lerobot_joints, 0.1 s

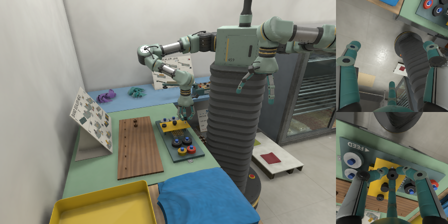R joints 82 55 -120 136 -144 83 -145, 305 -247 108, 0 0 -100, 87 50 0, 22, tips 0 -18 147, 17 9 146, -17 10 146. L joints 100 33 -84 113 -119 120 -50, 435 122 361, 0 0 -100, 0 -100 0, 142, tips 0 82 147, 71 -41 147, -71 -41 147. Torso joints 498. Base. Camera 1268 94 674, -80 -38 -46, -41 91 -4
{"right_j1.pos": 82.4, "right_j2.pos": 54.8, "right_j3.pos": -119.7, "right_j4.pos": 136.4, "right_j5.pos": -144.4, "right_j6.pos": 82.7, "right_j7.pos": -145.3, "right_grip.pos": 15, "right_thumb_x.pos": 0.0, "right_thumb_y.pos": -17.7, "right_thumb_z.pos": 146.5, "right_index_x.pos": 16.6, "right_index_y.pos": 9.5, "right_index_z.pos": 146.4, "right_middle_x.pos": -17.2, "right_middle_y.pos": 10.4, "right_middle_z.pos": 145.9, "left_j1.pos": 99.6, "left_j2.pos": 32.9, "left_j3.pos": -84.0, "left_j4.pos": 112.9, "left_j5.pos": -119.1, "left_j6.pos": 119.9, "left_j7.pos": -49.7, "left_grip.pos": 100, "left_thumb_x.pos": 0.0, "left_thumb_y.pos": 82.0, "left_thumb_z.pos": 146.6, "left_index_x.pos": 71.1, "left_index_y.pos": -41.0, "left_index_z.pos": 146.5, "left_middle_x.pos": -71.1, "left_middle_y.pos": -41.0, "left_middle_z.pos": 146.5, "t1.pos": 497.6, "forward.pos": 0.0, "left.pos": 0.0, "turn_left.pos": 0.0}

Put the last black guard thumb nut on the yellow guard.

{"right_j1.pos": 81.6, "right_j2.pos": 54.6, "right_j3.pos": -119.8, "right_j4.pos": 135.7, "right_j5.pos": -144.9, "right_j6.pos": 82.1, "right_j7.pos": -145.1, "right_grip.pos": 5, "right_thumb_x.pos": 0.0, "right_thumb_y.pos": -11.0, "right_thumb_z.pos": 143.9, "right_index_x.pos": 6.1, "right_index_y.pos": 3.0, "right_index_z.pos": 141.3, "right_middle_x.pos": -9.4, "right_middle_y.pos": 7.9, "right_middle_z.pos": 142.8, "left_j1.pos": 99.6, "left_j2.pos": 32.9, "left_j3.pos": -84.0, "left_j4.pos": 112.8, "left_j5.pos": -119.1, "left_j6.pos": 119.9, "left_j7.pos": -49.7, "left_grip.pos": 100, "left_thumb_x.pos": 0.0, "left_thumb_y.pos": 82.0, "left_thumb_z.pos": 146.6, "left_index_x.pos": 71.1, "left_index_y.pos": -41.1, "left_index_z.pos": 146.5, "left_middle_x.pos": -71.1, "left_middle_y.pos": -41.0, "left_middle_z.pos": 146.5, "t1.pos": 497.6, "forward.pos": 0.0, "left.pos": 0.0, "turn_left.pos": 0.0}
